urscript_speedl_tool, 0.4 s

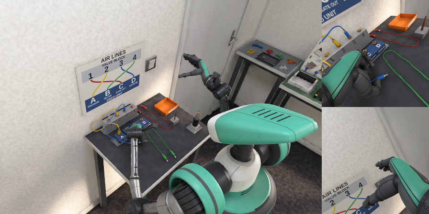R 178 624 977, -93 20 30, 19 -43 88, 96, tips 15 -12 123, 21 106 124, 4 106 125, -13 107 122, -28 104 102. L 15 1032 858, 31 94 13, 32 2 -95, 21, tips 16 -22 107, 17 -72 108, 7 -43 74, -10 -40 66, -21 -39 59. Base. Camera 1076, 8 68 73, 99 -11 0

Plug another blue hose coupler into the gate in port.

speedl(in_tool([0.000, 0.000, 0.000, 0.00, 0.00, 0.00]), a=5) # right
rq_move(0) # right
set_thumb([0.000, 0.000, 0.000]) # right
set_index([0.000, 0.000, 0.000]) # right
set_middle([0.000, 0.000, 0.000]) # right
set_ring([0.000, 0.000, 0.000]) # right
set_little([0.000, 0.000, 0.000]) # right
speedl(in_tool([-0.007, 0.007, 0.020, -0.01, 0.05, -0.01]), a=5) # left
rq_move(198) # left
set_thumb([0.000, 0.000, 0.000]) # left
set_index([0.000, 0.000, 0.000]) # left
set_middle([0.000, 0.000, 0.000]) # left
set_ring([0.000, 0.000, 0.000]) # left
set_little([0.000, 0.000, 0.000]) # left
set_base([0.000, 0.000, 0.000])
